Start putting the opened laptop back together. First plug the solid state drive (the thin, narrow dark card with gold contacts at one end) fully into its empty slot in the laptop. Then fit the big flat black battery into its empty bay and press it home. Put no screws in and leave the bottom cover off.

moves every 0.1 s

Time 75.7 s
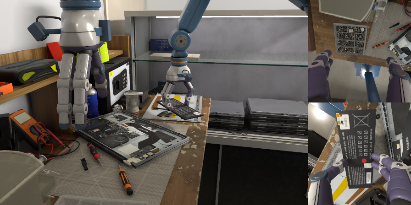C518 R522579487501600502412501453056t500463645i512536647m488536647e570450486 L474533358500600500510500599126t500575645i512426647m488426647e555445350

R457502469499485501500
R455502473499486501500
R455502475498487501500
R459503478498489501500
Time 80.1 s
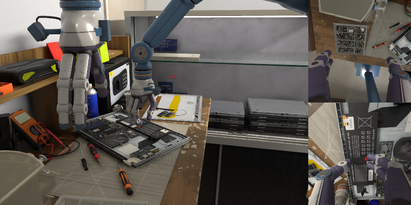C518 R492586472500600500429500430033t500475645i512525646m488524646e555470464 L475533358500600500510500599126t500575645i512426647m488426647e555445350

R504500502t500504500i500496500m500495500
R504500502t500504500i500496500m500495500
R504500502t500504500i500496500m500495500
R505500502t500504500i500496500m500495500
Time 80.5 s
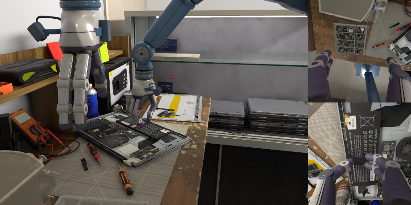C518 R493587472500600500429500430024t500479645i512521646m488519646e555470465 L474533358500600500510500599126t500575645i512426647m488426647e555445350

R505500502t500504500i500496500m500495500
Rt500504500i500496500m500495500
Rt500504500i500496500m500495500
Rt500504500i500496500m500495500
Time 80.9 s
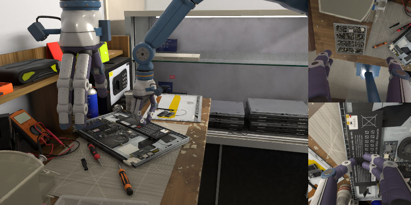C518 R493587473500600500429500430012t500484645i512516646m488512647e555470466 L475533358500600500510500599126t500575645i512426647m488426647e555445350

Rt500504500i500496500m500497500
Rt500504500i500496500
Rt500499500i500501500
Rt500504499i500497499m500496499
R502500500t500500501i500499500m500499500
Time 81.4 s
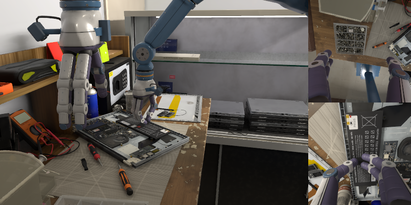C518 R493587473500600500429500430005t500489645i512512646m488509646e555470466 L475533358500600500510500599126t500575645i512426647m488426647e555445350

R502502500t500505499i500496499m500496499
R503504500t500500501i500500501m500502501
R503505500i500499501
R503505500
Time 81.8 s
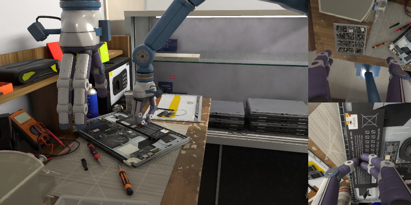C518 R493589473500600500429500430003t500490645i512511647m488509646e555471466 L475533358500600500510500599126t500575645i512426647m488426647e555445350

R503505500i500499500
R503507500
R503508500t500499500i500499500
R503510500
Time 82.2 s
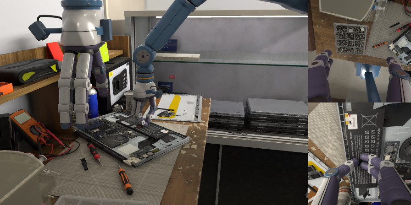C518 R493589473499600500429499430003t500489645i512510646m488509646e555472466 L475533358500600500510500599126t500575645i512426647m488426647e555445350

R503511501m500502501
R503512501m500503501
R503513501
Ri500501501m500502501
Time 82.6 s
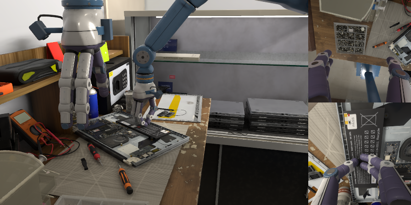C518 R493590473499600500429499430003t500488645i512509645m488508646e554473466 L475533358500600500510500599126t500575645i512426647m488426647e555445350

Rt500504499i500499500m500499500
Rt500507498i500497499m500496499
Rt500508497i500496499m500495498
R503512500
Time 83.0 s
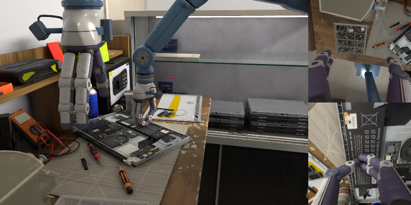C518 R493590473499600500429499430000t500494642i512505644m488504644e554473466 L475533358500600500510500599126t500575645i512426647m488426647e555445350

Rt500503499m500499500
R504509500t500501500i500500501
R504504500
R504499500i500501501m500500501
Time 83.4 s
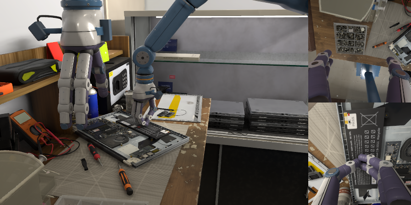C518 R493590473499600500429499430000t500494642i512505644m488504644e554473466 L475533358500600500510500599126t500575645i512426647m488426647e555445350

R503495500
R503491500t500500501i500501501m500501501
R503490500t500495503i500504502m500506502
R503493500i500504502m500505502
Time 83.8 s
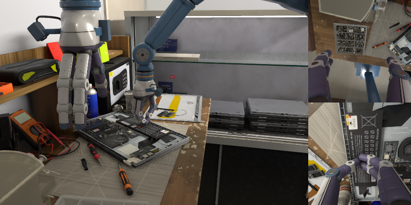C518 R493587473500600500429500430000t500492644i512508645m488507645e555470466 L475533358500600500510500599126t500575645i512426647m488426647e555445350

R502496500
hold
R502499500
hold
